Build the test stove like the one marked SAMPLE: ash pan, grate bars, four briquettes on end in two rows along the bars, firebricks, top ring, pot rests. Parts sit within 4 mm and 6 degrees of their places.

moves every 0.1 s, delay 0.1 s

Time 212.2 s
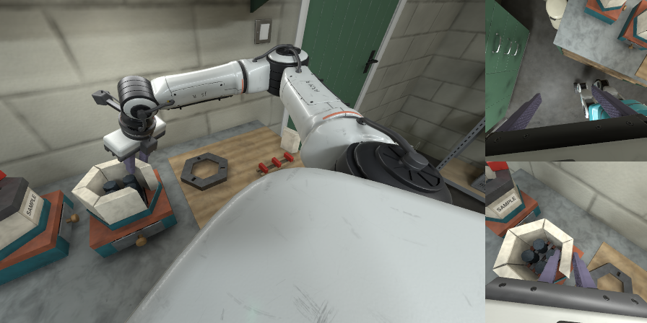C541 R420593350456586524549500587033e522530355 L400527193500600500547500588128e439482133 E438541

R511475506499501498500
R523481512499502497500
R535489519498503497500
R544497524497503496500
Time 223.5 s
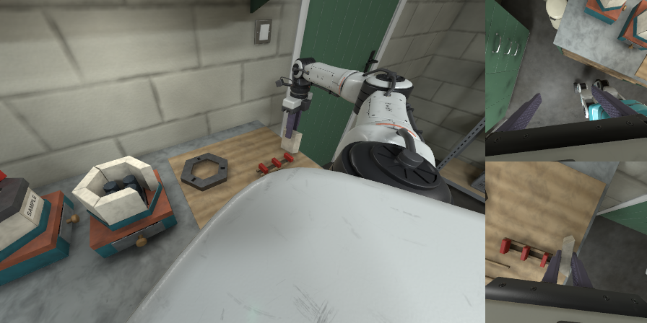C542 R550610416500600500573500569025e572540344 L400527193500600500547500588128e439482132 E438541

R484469488500503500500e503503496
R474474480500505500500e506504496
R466482474500507500500e506503496
R460489469499508500500e504502496
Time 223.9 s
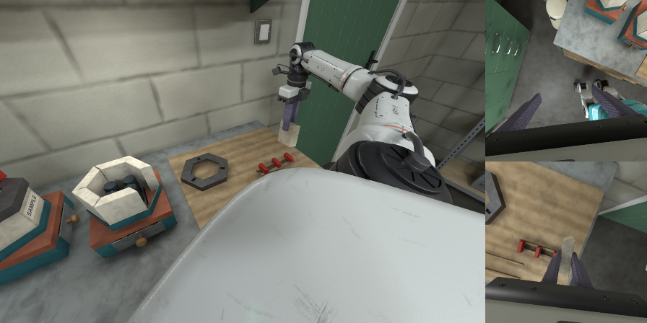C541 R542598410500600501576499564025e575541343 L400527193500600500547500588128e439482133 E438541

R458492467499508500500e501501499
R457493467500508501500e499499501
R456494467499508501500e495499503
R456494467499509501500
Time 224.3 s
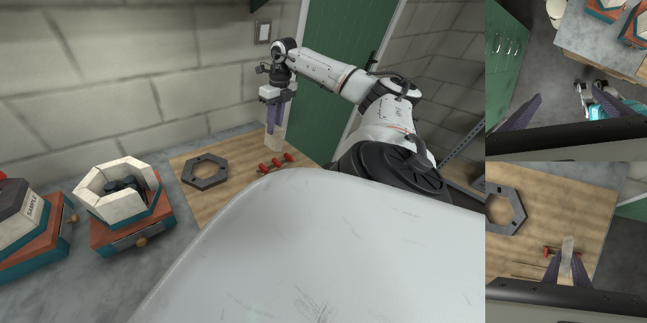C541 R526595398501600501583499556025e575542343 L400527193500600500547500588128e439482132 E438541

R456493467499509500500
R457493467500508500500
R457493467500508501500
R457493467499509501500
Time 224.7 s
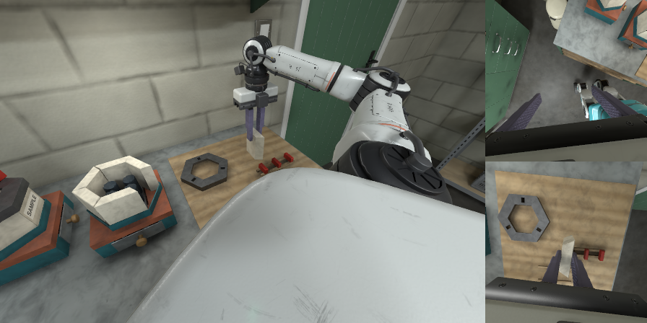C541 R504592382501600501590499543025e568539347 L400527193500600500547500588128e440482133 E438541

R457493467499509500500
R457493468500508500500
R458493468500508500500
R458493468500509500500e466489510
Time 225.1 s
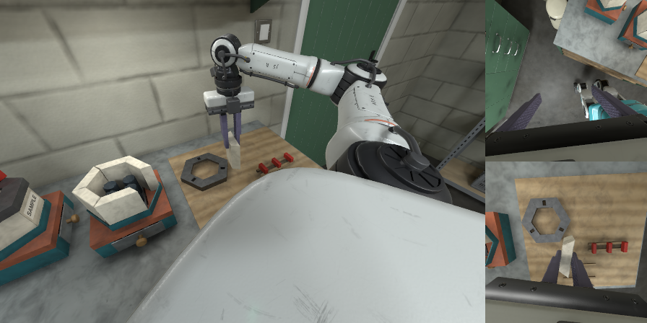C541 R487590369501600500595499533025e559537351 L400527193500600500547500588128e440482133 E438541

R458493467500509501500e465486508
R458493468500508501500
R458493468500508500500
R457493468500509500500
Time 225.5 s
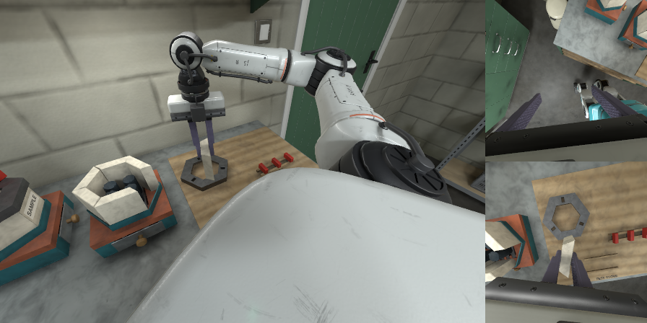C541 R469587355500600501598499520025e543531355 L400527193500600500547500588128e440482133 E438541

R457493467500509501500
R458495468500508501500
R463499473500507501500
R468503478500505500500
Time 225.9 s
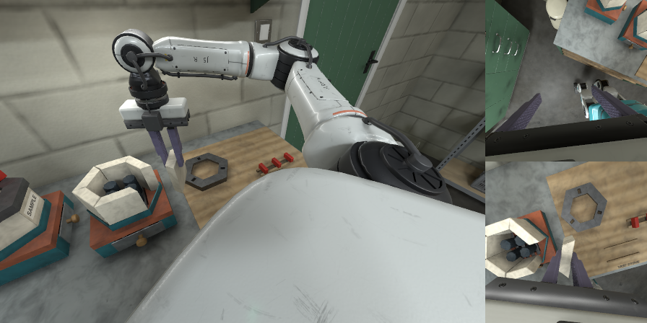C541 R450585341501600501600499507025e523527355 L400527193500600500547500588128e440482133 E438541

R474506487500503500500
R478506494500502501500
R481502498e485497495
R483499500e486496495
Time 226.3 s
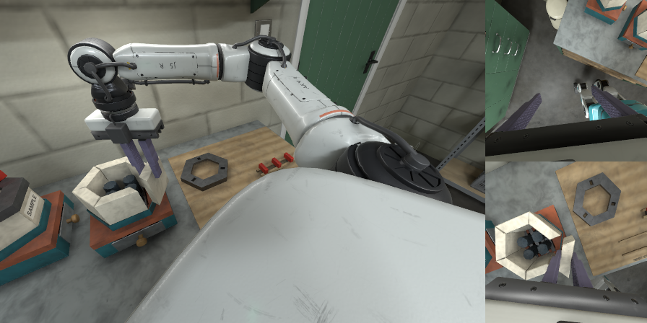C541 R438588335501600501600499501025e510527353 L400527193500600500547500588128e440482133 E438541

R487498500e489498496
R492499500e492498497
R496499500
hold
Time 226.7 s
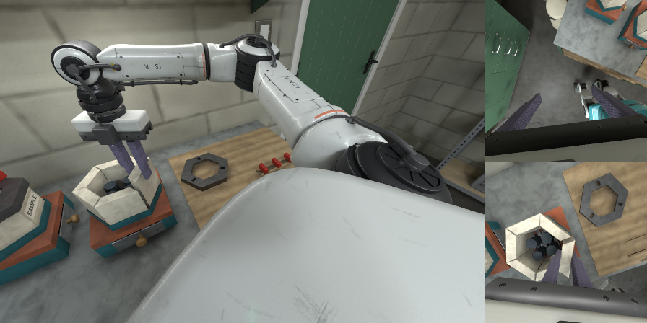C541 R432588335500600501600500501025e505526351 L400527193500600500547500588128e440482133 E438541

hold
R501499500
hold
hold
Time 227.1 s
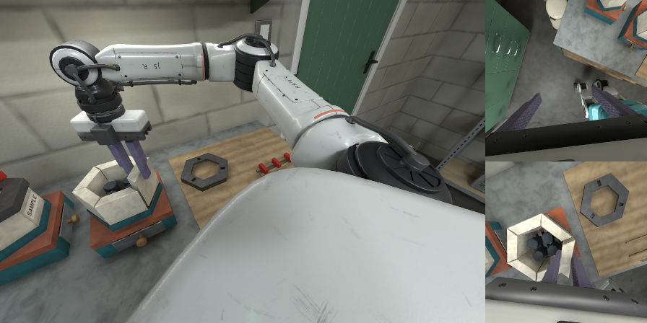C541 R431588334500600501600500501025e505526351 L400527193500600500547500588128e439482132 E438541

hold
R498501500
R497504499499500500500
R498506499
R499506500
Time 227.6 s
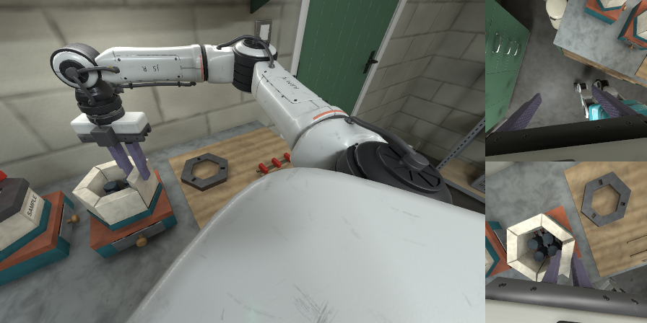C541 R431590334500600500600500501025e504526351 L400527193500600500547500588128e440482132 E438541

R500508500
R501511500
R501512500
R501509500
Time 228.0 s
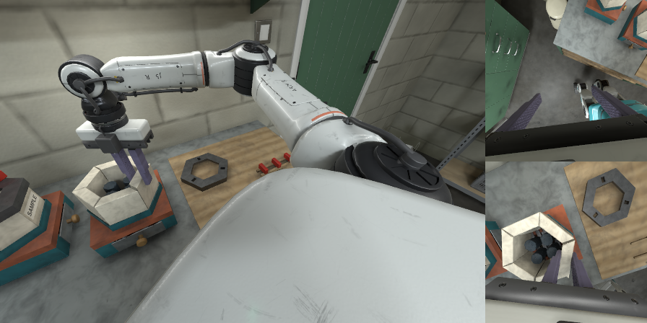C541 R431594334500600500600500501025e504528351 L400527193500600500547500588128e440482132 E438541

R501504500
hold
R500500500500500499500
hold
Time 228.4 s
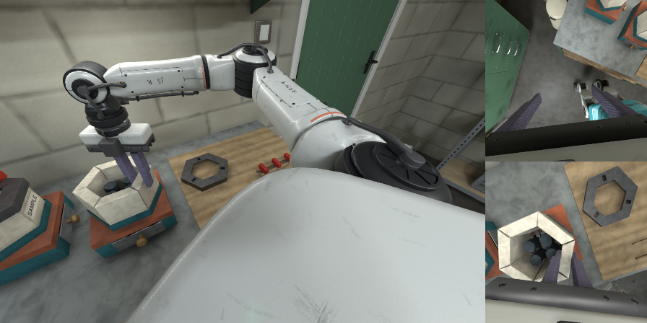C541 R431596334500600500600500501025e504529351 L400527193500600500547500588128e439482133 E438541

hold
R501500500
hold
hold
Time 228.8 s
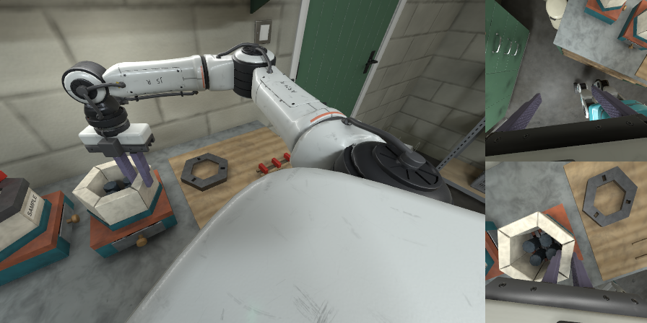C541 R431596334500600500600500501025e504529351 L400527193500600500547500588128e439482133 E438541

R501501500500500499510
R501501500500500500508
hold
R500501500500500499500
hold
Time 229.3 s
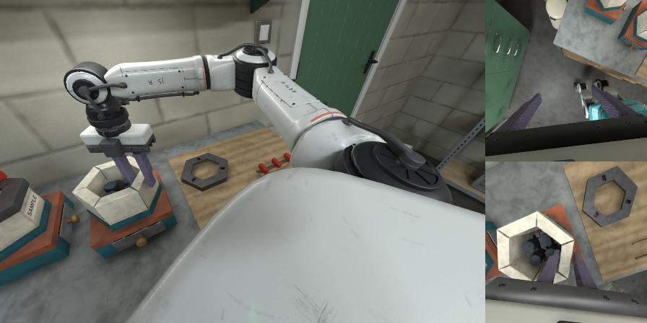C541 R431596334500600500600500501033e504529351 L400527193500600500547500588128e439482133 E438541

hold
R500497500
R500492500
R500483501500500500531
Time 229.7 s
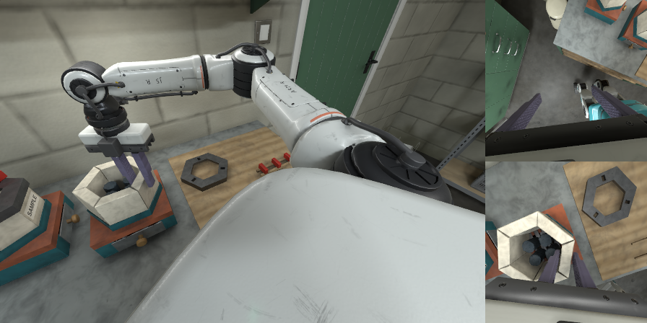C541 R431595334501600500600499501033e504529351 L400527193500600500547500588128e439482133 E438541

R502475503
R507475510
R514481520
R520490531
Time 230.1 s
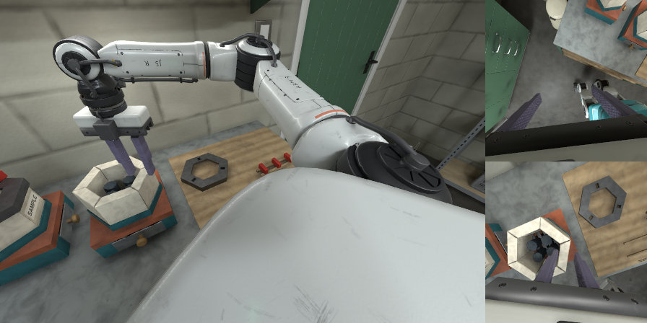C541 R434585339501600500600499501062e507525352 L400527193500600500547500588128e439482133 E438541

R525498539
R527507541
R526517538
R523527535
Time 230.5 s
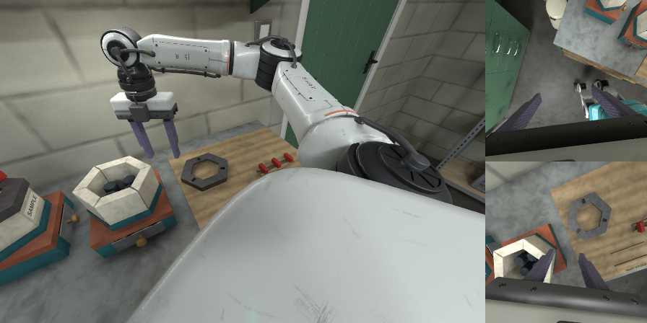C541 R445588356500600500600500501064e519529355 L400527193500600500547500588128e439482133 E438541

R521535532
R520538531
R520539530e516511502
R519538530e514510501
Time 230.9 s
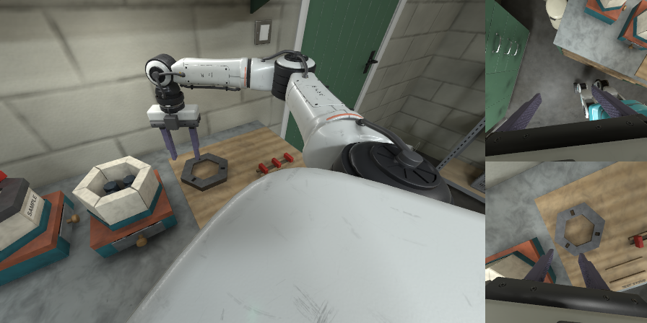C541 R453602368501600500600499501064e526534356 L400527193500600500547500588128e439482132 E438541

R519537529e513509500
R516531524
R511521517
R506512509
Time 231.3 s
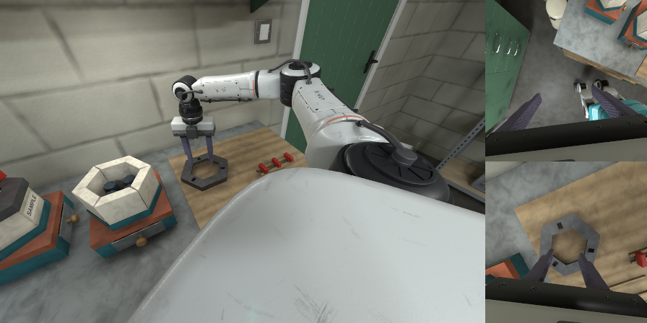C541 R461616379501600499600499501064e531537356 L400527193500600500547500588128e439482132 E438541

R502504503
hold
hold
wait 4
R500505501
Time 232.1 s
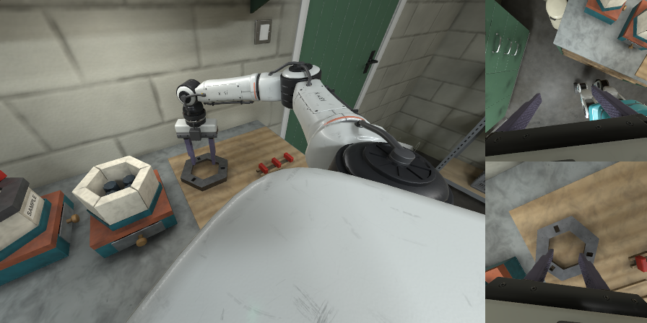C541 R462618381501600500600499501064e531538357 L400527193500600500547500588128e439482133 E438541

R500511501500500501500
R500517500
R500520500
R500519500
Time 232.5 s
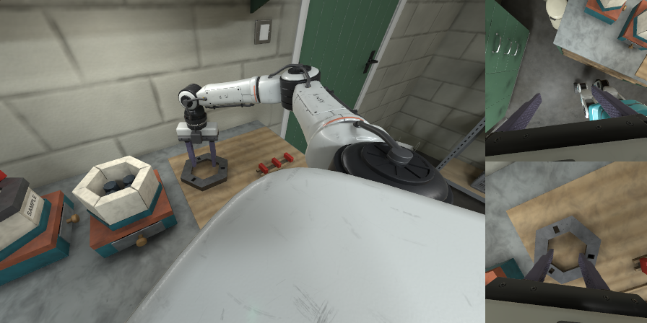C541 R462622381500600500600500501064e531540357 L400527193500600500547500588128e439482133 E438541

R500515500
R500510500
R500505500500499500536
R500503500
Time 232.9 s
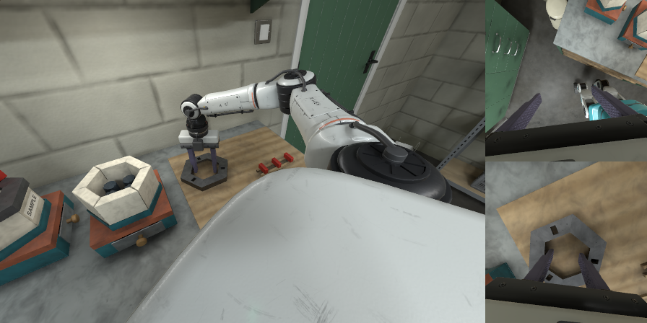C541 R462629381500600500600500501064e530542356 L400527193500600500547500588128e439482133 E438541

R500502500
hold
hold
hold
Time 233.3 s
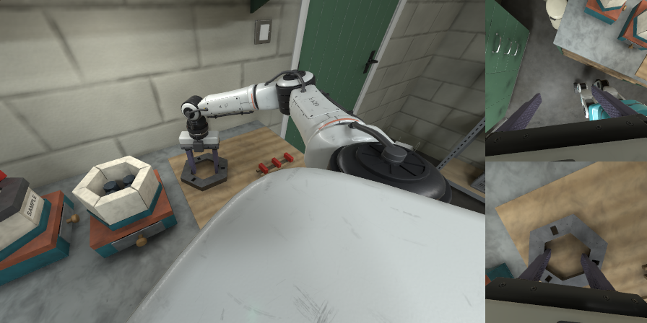C541 R462630381500600500600500502081e530542356 L400527193500600500547500588128e439482133 E438541

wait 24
R500495500
R500489500
R498477498
R494464496
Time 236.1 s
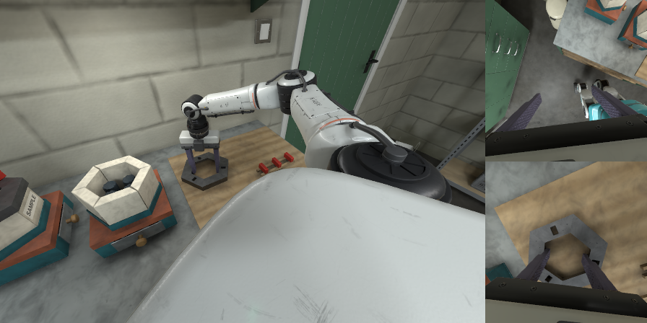C542 R463629381500600500600500502081e531542356 L400527193500600500547500588128e440482132 E438541

R491455492
R489452489
R486449486
R484447485e490483499
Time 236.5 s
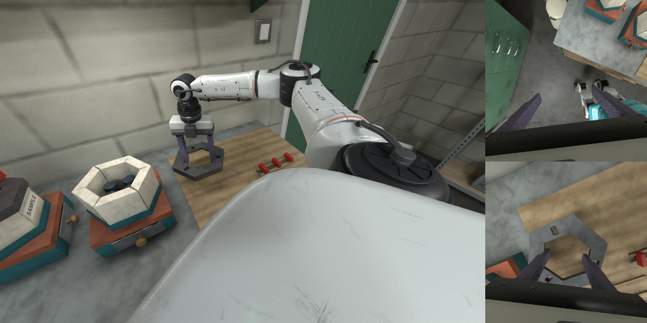C542 R458609377500600500600500502081e530536356 L400527193500600500547500588128e440482132 E438541

R484447484e489479498
R484449483e486482498
R481455480e482485497
R476463476
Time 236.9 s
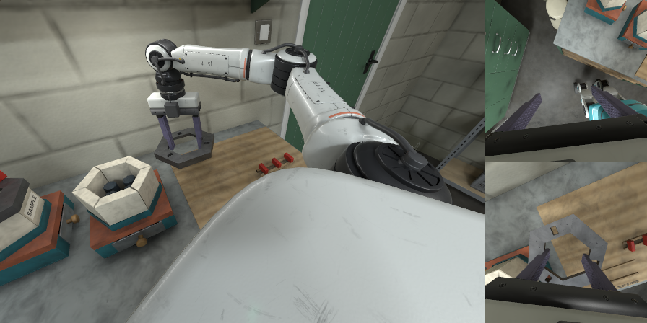C542 R451591370500600500600500502081e526531356 L400527193500600500547500588128e440482132 E438541

R471476471
R466487466
R464494463
R462495463
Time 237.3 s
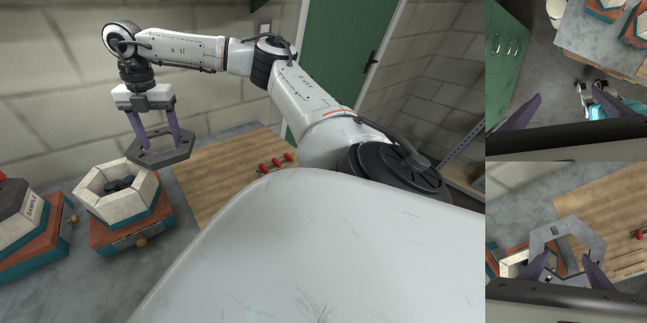C542 R438583357500600500600500502081e514526353 L400527193500600500547500588128e440482132 E438541

R462495463
R463495463
R467497466
R472499470
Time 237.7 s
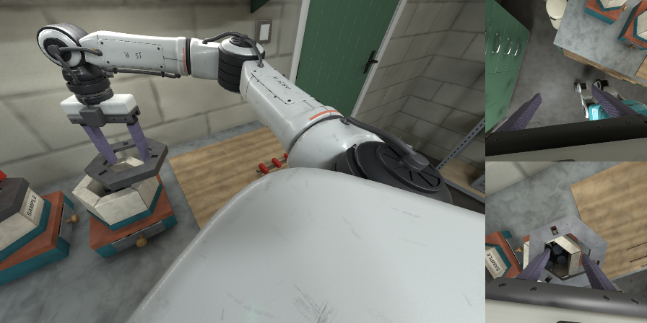C542 R421583341500600500600500502081e498525347 L400527193500600500547500588128e440482132 E438541

R482500480e482496488
R490499490
R497497497
hold
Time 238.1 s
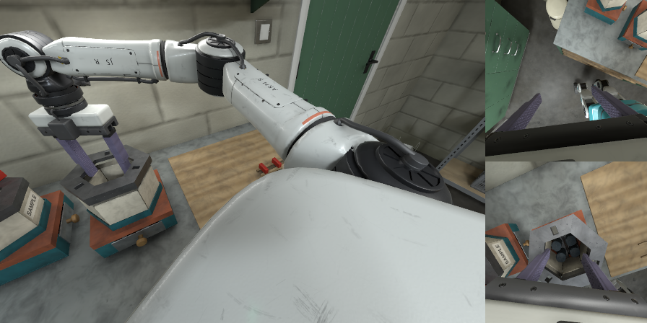C542 R414585334500600500600500502081e488524342 L400527193500600500547500588128e440482132 E438541

hold
R501495500
hold
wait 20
R500498499
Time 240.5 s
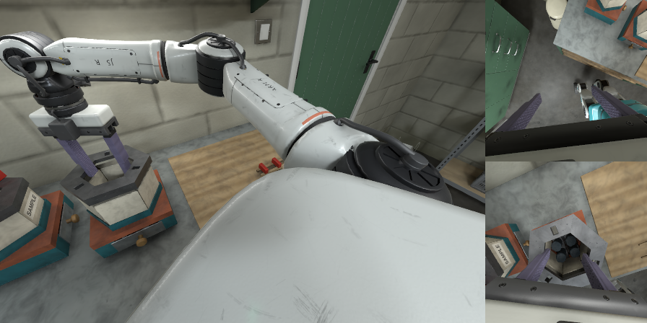C542 R414585334500600500600500502081e489524342 L400527193500600500547500588128e440482132 E438541

R500502499
R500504499
R500503499
R501503499
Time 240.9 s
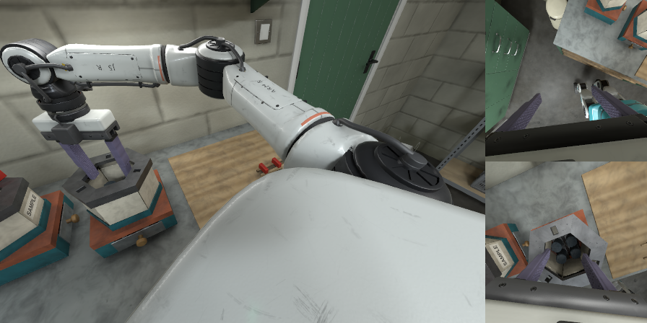C542 R414589334500600500600500502081e488526342 L400527193500600500547500588128e440482132 E438541

R501503499
R501503499
R500501499
R500499500
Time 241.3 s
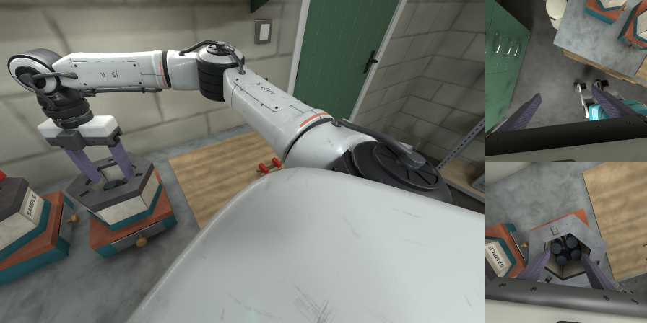C542 R414591334500600500600500502081e488527343 L400527193500600500547500588128e440482132 E438541

hold
hold
R502498500500500500490
R502497500
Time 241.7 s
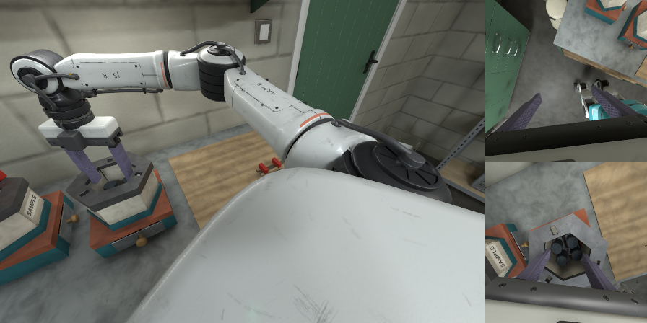C541 R413592334498600500600502502081e489528343 L400527193500600500547500588128e440482132 E438541

R501496500
hold
hold
hold
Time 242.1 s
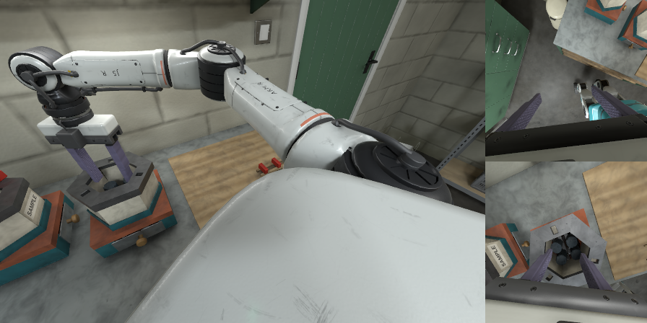C541 R413590334499600500600501502071e489527343 L400527193500600500547500588128e439482133 E438541

hold
hold
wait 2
R500494499
R501488500501500500460
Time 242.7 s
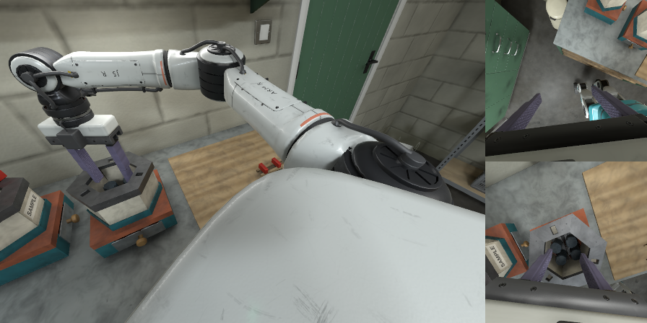C541 R414591334499600500600501502071e489527343 L400527193500600500547500588128e439482133 E438541

R505481502
R512478505500499500500
R524483511501497500500
R537491516502495499500
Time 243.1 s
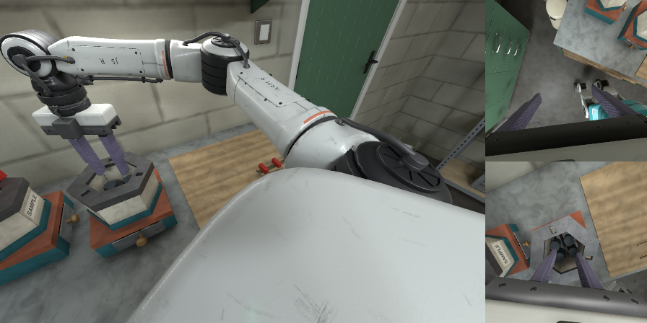C541 R416583335499600500600501502039e491524344 L400527193500600500547500588128e440482133 E438541

R545496520502493499500
R548499521502493500500
R549500522502493500500
R548501522502493500500
